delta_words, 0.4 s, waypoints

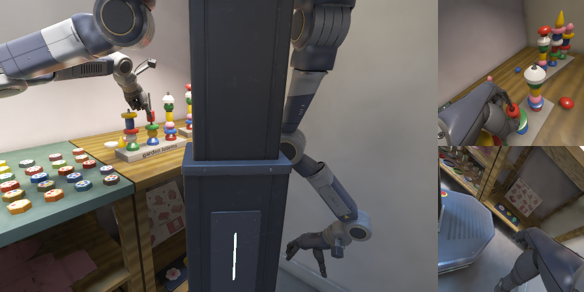R 300 625 599, 0 100 0, -80 0 60, 96, tips 15 -12 123, 21 106 124, 4 106 125, -13 107 122, -28 104 102. L -272 177 898, 35 93 14, 36 0 -93, 16, tips 14 -24 124, 15 -65 125, 6 -45 62, -10 -43 56, -22 -42 51. Base. Camera 1172, 0 32 95, 100 -1 0

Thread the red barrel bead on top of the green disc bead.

R right 0 tipaway 0 L down 14 tipaway 0 close 15t501486497i503513496m500500500r500500500l500500500 B500500500
